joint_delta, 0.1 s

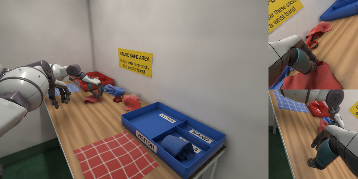R joints 38 41 -62 125 31 -66 28, 469 -5 92, 0 0 -100, 73 68 0, 42, tips 21 26 153, 30 89 155, 6 89 155. L joints 30 22 -29 90 34 -52 -5, 734 90 37, 16 -10 -98, -84 51 -20, 0, tips 22 -49 152, 31 -64 155, 5 -61 153. Torso joints 570. Base. Camera 382 -884 477, 54 76 -36, 82 -57 1

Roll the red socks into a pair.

R500500500500500500500501t500500500i500501500m500499500 L500497499492500511496500t503471487i498522490m501507496 B500500500
